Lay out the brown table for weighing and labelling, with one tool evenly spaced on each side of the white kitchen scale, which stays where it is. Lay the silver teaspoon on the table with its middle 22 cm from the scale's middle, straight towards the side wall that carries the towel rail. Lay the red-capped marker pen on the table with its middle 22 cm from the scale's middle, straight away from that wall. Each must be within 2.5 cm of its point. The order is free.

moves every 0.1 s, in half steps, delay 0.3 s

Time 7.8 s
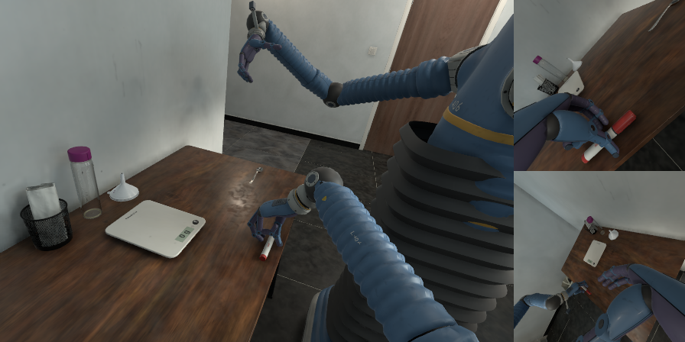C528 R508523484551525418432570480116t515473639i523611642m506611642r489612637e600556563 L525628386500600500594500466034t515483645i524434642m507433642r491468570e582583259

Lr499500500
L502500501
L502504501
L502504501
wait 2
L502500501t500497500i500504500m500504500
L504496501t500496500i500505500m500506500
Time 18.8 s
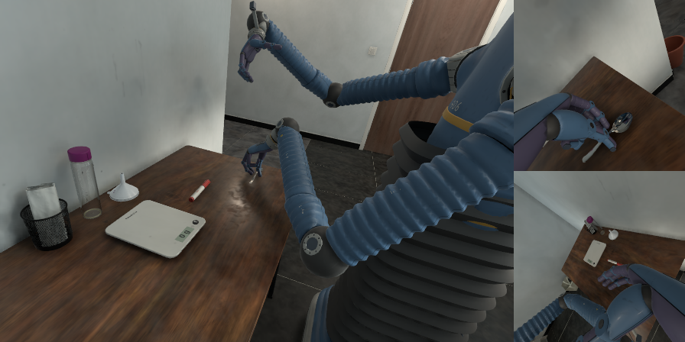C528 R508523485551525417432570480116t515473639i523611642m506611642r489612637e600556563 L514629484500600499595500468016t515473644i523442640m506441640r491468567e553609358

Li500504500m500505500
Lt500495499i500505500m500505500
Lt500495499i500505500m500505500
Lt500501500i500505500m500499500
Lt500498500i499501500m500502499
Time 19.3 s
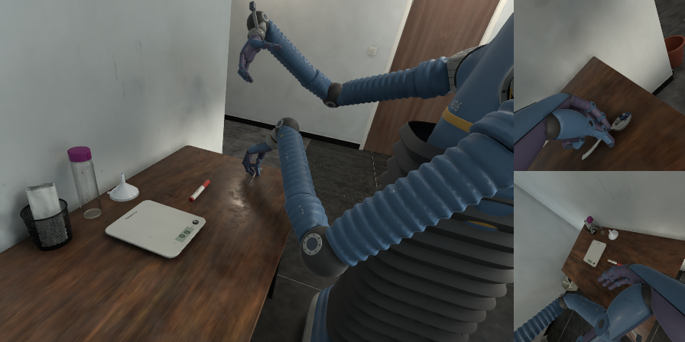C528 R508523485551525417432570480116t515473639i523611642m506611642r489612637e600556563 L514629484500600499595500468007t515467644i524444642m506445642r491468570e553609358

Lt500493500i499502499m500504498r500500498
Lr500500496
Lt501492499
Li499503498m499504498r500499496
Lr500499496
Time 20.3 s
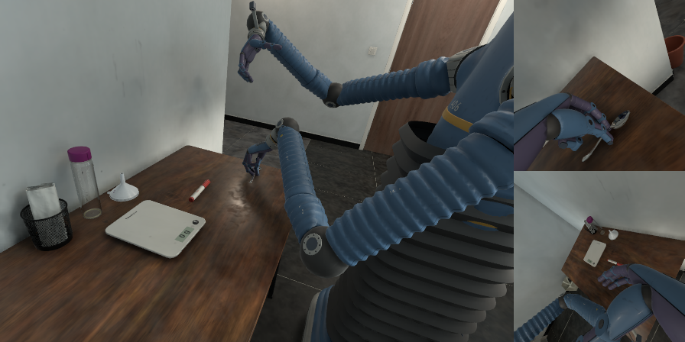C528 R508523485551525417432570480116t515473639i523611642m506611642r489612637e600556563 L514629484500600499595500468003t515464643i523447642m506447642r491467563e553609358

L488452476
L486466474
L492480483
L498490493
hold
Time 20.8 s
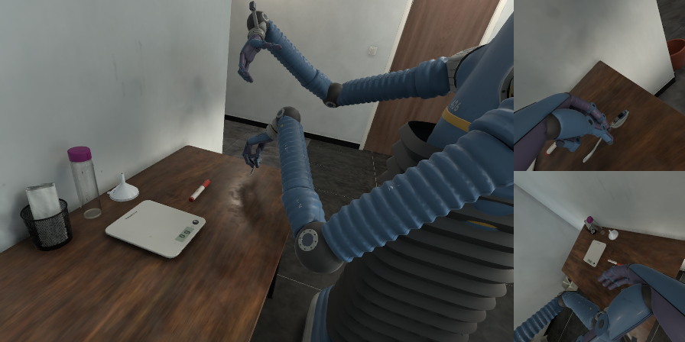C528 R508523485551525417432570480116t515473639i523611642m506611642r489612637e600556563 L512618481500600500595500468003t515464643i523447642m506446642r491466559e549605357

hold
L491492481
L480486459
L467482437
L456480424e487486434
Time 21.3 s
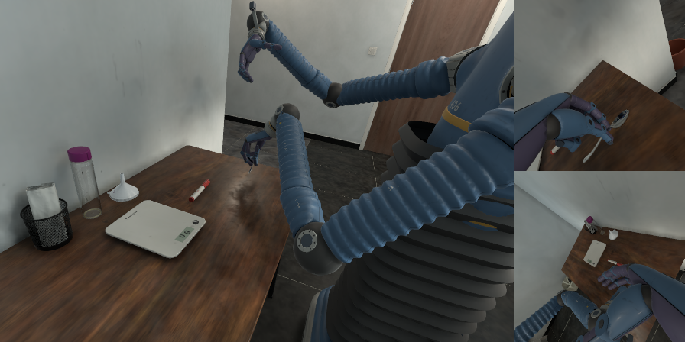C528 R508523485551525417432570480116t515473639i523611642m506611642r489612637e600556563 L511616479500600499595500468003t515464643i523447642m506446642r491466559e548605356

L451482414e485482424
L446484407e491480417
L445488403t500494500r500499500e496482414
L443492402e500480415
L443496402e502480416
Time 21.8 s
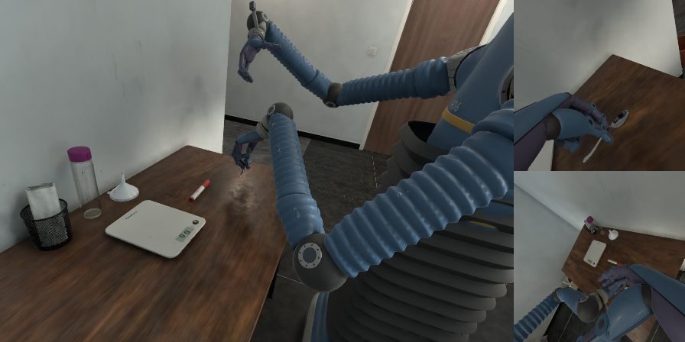C528 R508523485550525417432570480116t515473639i523611642m506611642r489612637e600556563 L502612463500600499595500468003t515464643i523447642m506446642r491466559e546602341

L443496402e504478416
L443498402e507476419
L443498402e509474422
L443494402
L445496403
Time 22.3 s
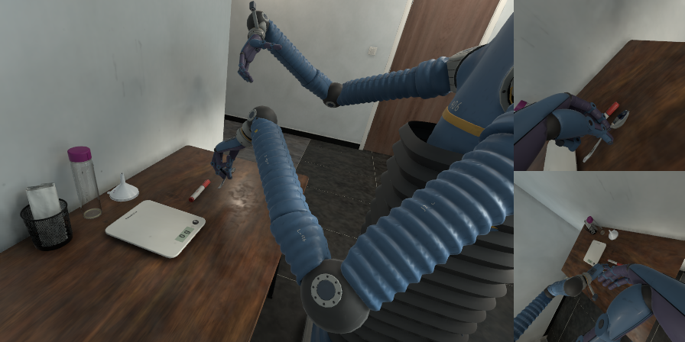C528 R508523485550525417432570480116t515473639i523611642m506611642r489612637e600556563 L487611438500600500595500468003t515464644i523447642m506447642r491465559e546596318

L445498404
L443496404
L443496404
L445496404e510464440
L445498404
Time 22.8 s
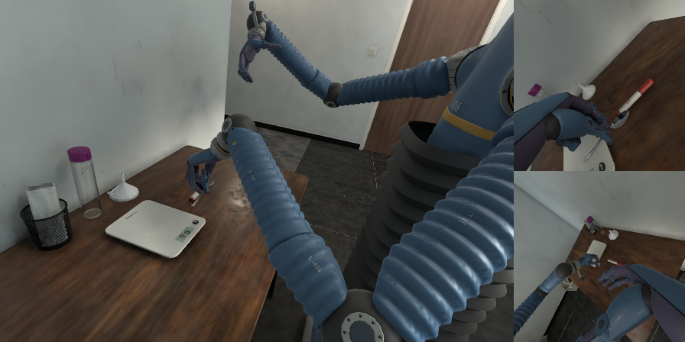C528 R508523484550525418432570480116t515473639i523611642m506611642r489612637e600556563 L471611412500600499595500468003t515464644i523447642m506447642r491465559e549589298

L445496404
L445496404
L445494404
L444494406
L445496404
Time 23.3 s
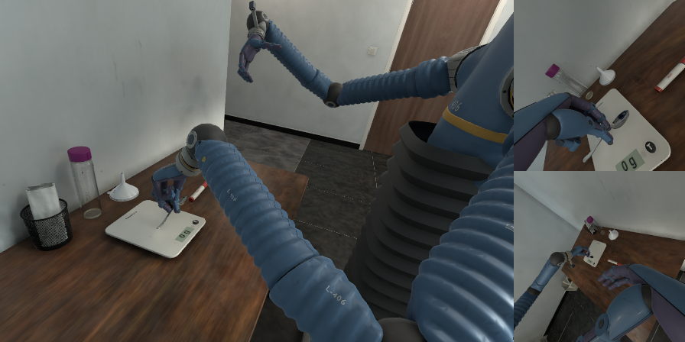C528 R508523484550525418432570480116t515473639i523611642m506611642r489612637e600556563 L456611387500600499595500468003t515464644i523447642m506447642r491465559e552580282

L445496404
L446498407e502472476
L448504409
L451514414
L464534434
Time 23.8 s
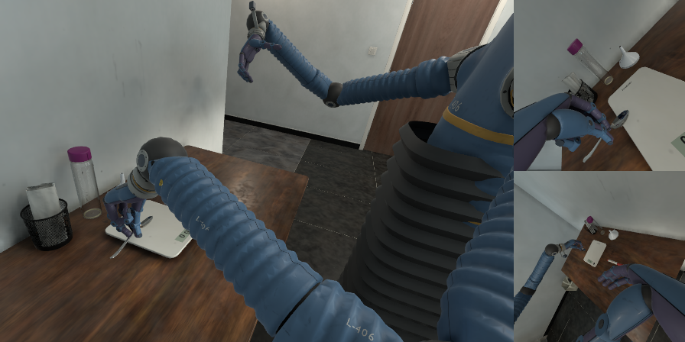C528 R508523484551525418432570480116t515473639i523611642m506611642r489612637e600556563 L441611361500600499595500468003t515464644i523447642m506447642r491465559e555572272

L477552456
L489558478
L496550491
L502536499
L502524501
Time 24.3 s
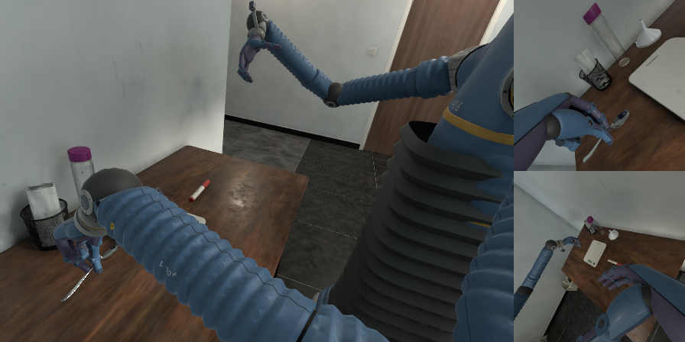C528 R508523484551525418432570480116t515473639i523611642m506611642r489612637e600556563 L429619342500600500595500468003t515464644i523447642m506447642r491465559e556569269

L503510503
L503500503
hold
L502496501
hold
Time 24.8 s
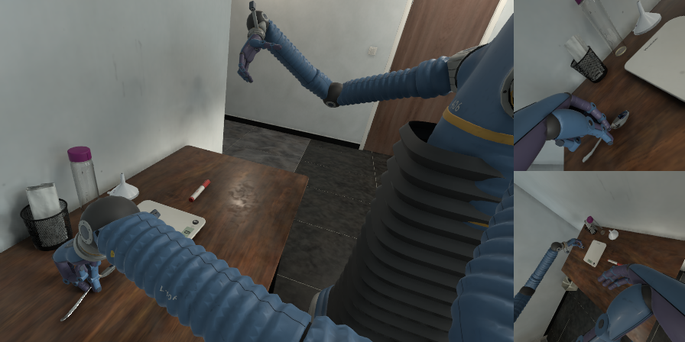C528 R508523484551525418432570480116t515473639i523611642m506611642r489612637e600556563 L428629340500600499595500468003t515464644i523447642m506447642r491465559e557573271

hold
L503496503
L503496505
hold
L503494503
L504494501502500501500
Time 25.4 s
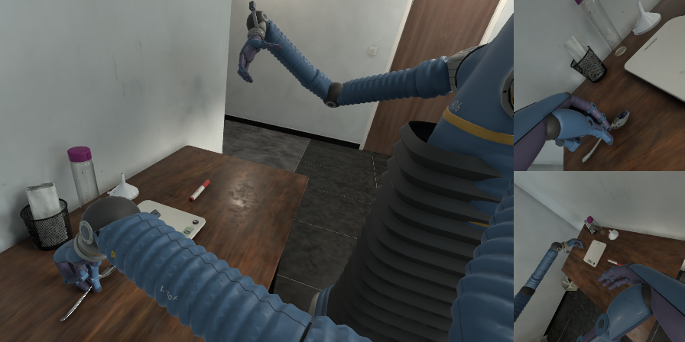C528 R508523484551525418432570480116t515473639i523611642m506611642r489612637e600556563 L428629340500600499595500468003t515464644i523447642m506447642r491465559e557573271

hold
L502496501t500496499i500502499m500502499
L502498501t500499500i500501500m500501500
Lt500501500i500499500m500499500
hold
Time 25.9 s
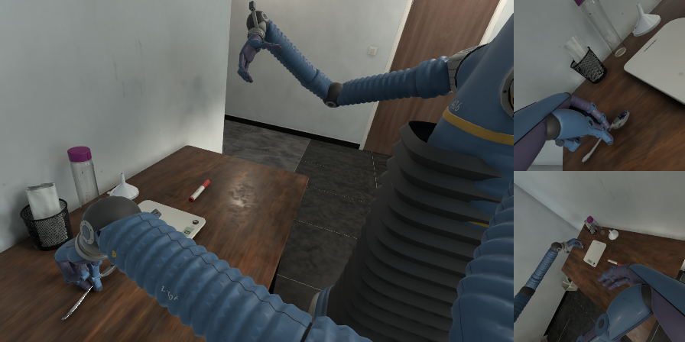C528 R508523484551525418432570480116t515473639i523611642m506611642r489612637e600556563 L429629341500600500595500468003t515464644i523447642m506447642r491465559e557573271

Lt500501501i500499500m500499500
Lt500501501i500499500m500499500
Lt500505501i500495500m500495500
Lt500513501i500493500m500493500r500502505
Lt500515500m500495500r500502507
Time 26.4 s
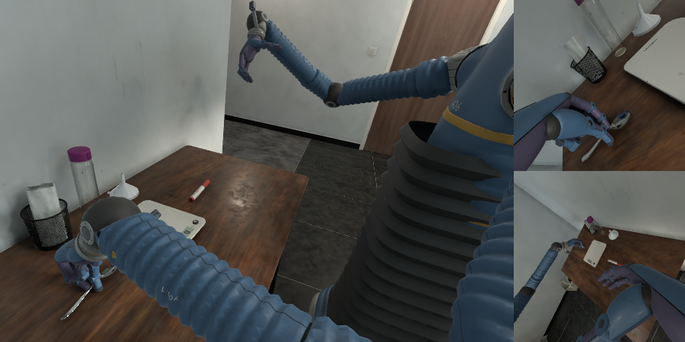C528 R508523484551525418432570480116t515473639i523611642m506611642r489612637e600556563 L428629341500600500595500468006t514466644i524445642m506445643r491465559e557573271

Lt501513499i500498500m500499499r500501507
L504492501t501509499i500501500r500501505
L503476503i500502500m500501500r500501504
L504454501t500502499
L504434501t499496500r500501501
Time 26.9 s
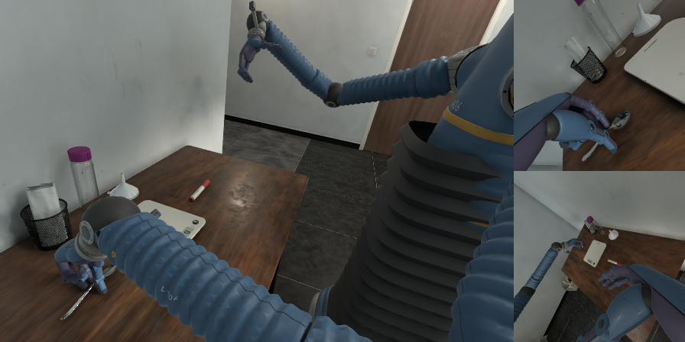C528 R508523484551525418432570480116t515473639i523611642m506611642r489612637e600556563 L428629341500600500595500468026t515479645i524438642m506439642r491467566e557573271

L515422500t499495500
L534414503
L557418505
L575430506e525460453
L585444506
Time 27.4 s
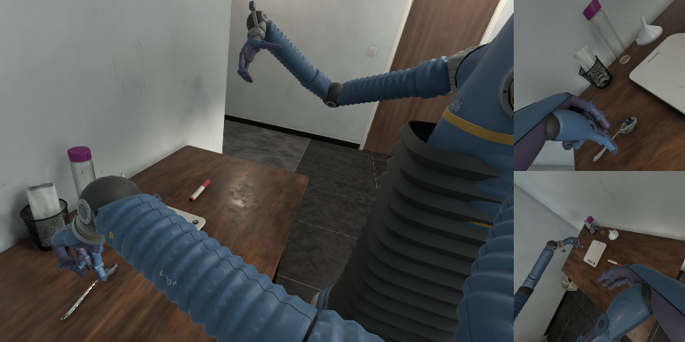C528 R508523484551525418432570480116t515473639i523611642m506611642r489612637e600556563 L430617341500600500595500468024t515479644i524440642m506440642r491469570e557569268

L583454506
L575462506
L563466504
L552472506
L541476503
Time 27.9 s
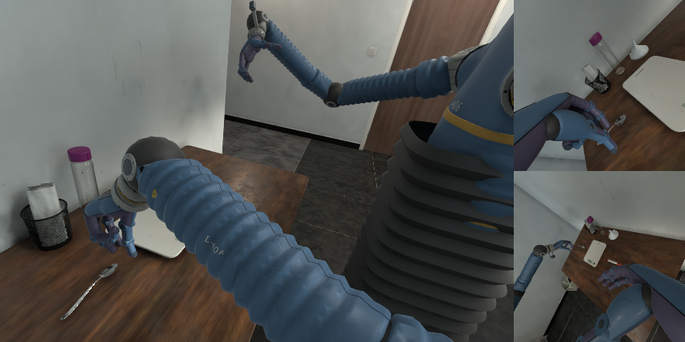C528 R508523484550525418432570480116t515473639i523611642m506611642r489612637e601556563 L448601342499600500595501468023t515477644i524440642m506440642r491469570e565558255

L529484501
L516490502
hold
L502496501
hold
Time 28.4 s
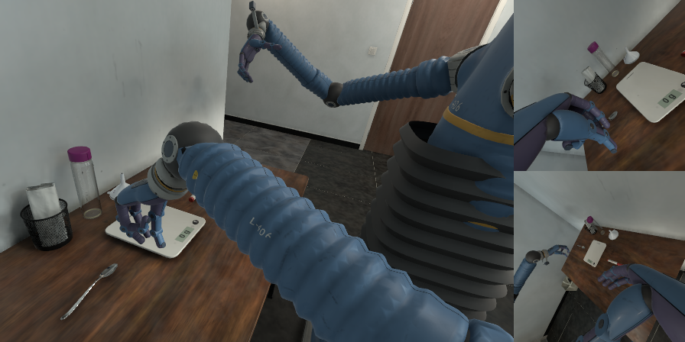C528 R508523484551525418432570480116t515473639i523611642m506611642r489612637e600556563 L460595343499600500595501468023t515477644i524440642m506440642r491469570e570551248

hold
hold
hold
hold
hold
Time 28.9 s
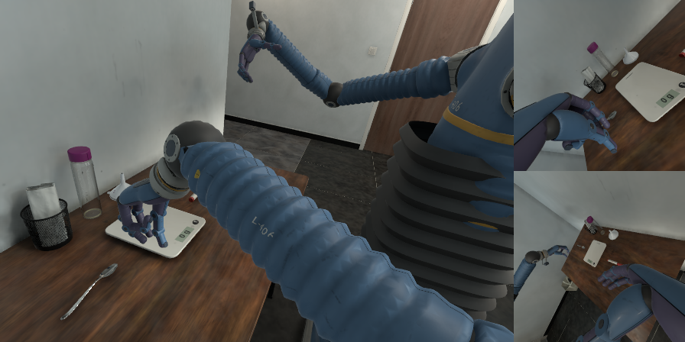C528 R508523484551525418432570480116t515473639i523611642m506611642r489612637e600556563 L461595343500600500595500468023t515477644i524440642m506440642r491469570e570551248

hold
hold
hold
hold
hold
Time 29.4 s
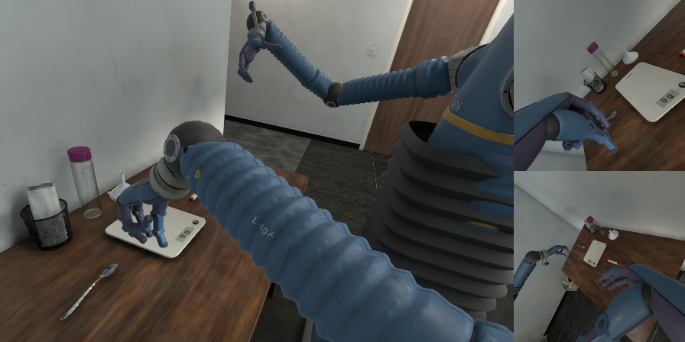C528 R508523484551525418432570480116t515473639i523611642m506611642r489612637e600556563 L461595343500600500595500468023t515477644i524440642m506440642r491469570e570551248

done
